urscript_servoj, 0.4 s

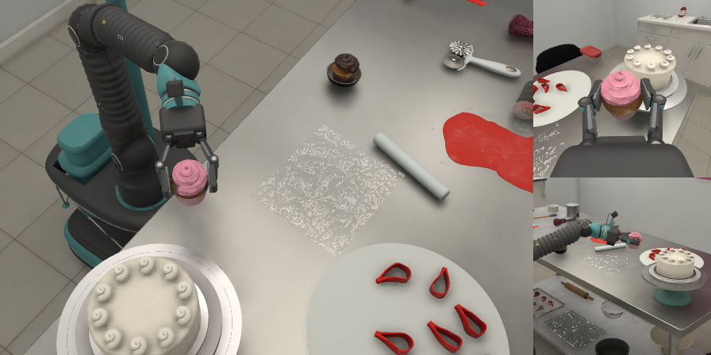R joints 16 -11 84 -50 41 -132, 522 -256 1132, 67 -72 -19, -73 -68 0, 58. Torso joints 153. Camera 855 -585 1800, -30 50 -81, 83 55 4
servoj([0.2852, -0.1871, 1.4698, -0.8668, 0.7129, -2.3029])
rq_move(100)
set_torso([0.153])

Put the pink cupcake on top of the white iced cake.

servoj([0.4259, 0.0241, 1.1286, -0.7402, 0.7790, -2.4659])
rq_move(101)
